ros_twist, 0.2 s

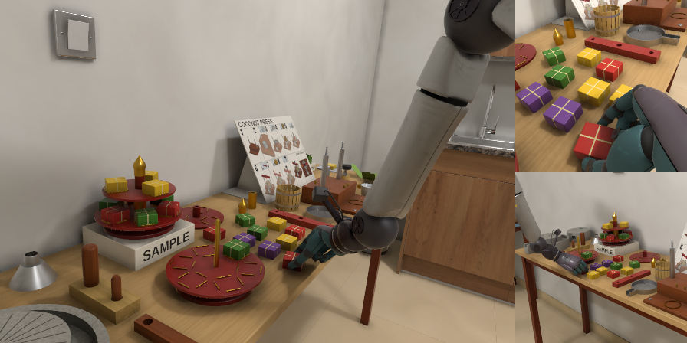R 636 -178 19, 57 30 -76, 47 -88 0, 24, tips 15 17 124, 15 70 125, 6 43 73, -10 40 65, -22 39 59. Base. Camera 221 415 395, 66 -71 -25, -72 -69 7

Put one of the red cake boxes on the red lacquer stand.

twist: {linear: {x: 0.000, y: 0.001, z: 0.005}, angular: {x: 0.00, y: 0.00, z: 0.00}}
gripper: {position: 0.009}
thumb: {thumb_x: 0.001, thumb_y: 0.015, thumb_z: -0.004}
index: {index_x: 0.000, index_y: -0.017, index_z: -0.001}
middle: {middle_x: 0.000, middle_y: 0.000, middle_z: -0.007}
ring: {ring_x: 0.000, ring_y: 0.000, ring_z: -0.005}
little: {little_x: 0.002, little_y: 0.000, little_z: -0.005}
cmd_vel: {linear: {x: 0.000, y: 0.000}, angular: {z: 0.00}}
